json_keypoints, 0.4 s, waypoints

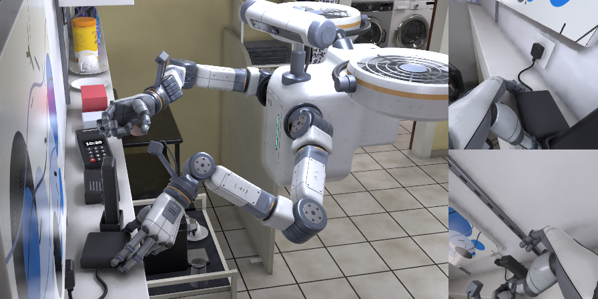R 518 244 190, 8 98 -19, 100 -7 4, 61, tips 15 9 124, 23 85 126, 6 85 126, -10 40 66, -22 39 60. L 549 442 21, 73 -12 -67, -15 -99 1, 95, tips 14 11 123, 24 -99 126, 7 -99 126, -10 -43 56, -22 -41 51. Camera 581 1404 684, -21 -88 -43, -97 23 2
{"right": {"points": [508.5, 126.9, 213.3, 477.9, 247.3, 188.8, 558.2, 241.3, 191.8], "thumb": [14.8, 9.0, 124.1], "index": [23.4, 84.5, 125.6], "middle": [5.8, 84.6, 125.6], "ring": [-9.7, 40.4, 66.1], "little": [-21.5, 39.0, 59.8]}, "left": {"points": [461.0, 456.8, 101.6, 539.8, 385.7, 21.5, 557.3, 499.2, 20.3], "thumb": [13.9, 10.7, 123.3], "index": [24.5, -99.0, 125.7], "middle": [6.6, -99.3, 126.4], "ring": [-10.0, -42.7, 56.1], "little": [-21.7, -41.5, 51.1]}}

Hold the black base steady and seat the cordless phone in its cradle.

{"right": {"points": [511.2, 128.5, 212.2, 480.3, 248.8, 187.5, 561.0, 243.0, 190.5], "thumb": [14.7, 9.1, 124.1], "middle": [5.8, 84.6, 125.5], "ring": [-9.7, 40.5, 66.2], "little": [-21.4, 39.0, 59.9]}, "left": {"points": [462.2, 456.5, 98.7, 542.5, 394.1, 17.9, 557.4, 492.3, 17.8], "thumb": [12.7, -14.3, 127.3], "index": [23.3, -85.7, 127.7], "middle": [6.6, -86.6, 126.6], "ring": [-10.1, -43.0, 55.9], "little": [-21.4, -41.3, 51.5]}}
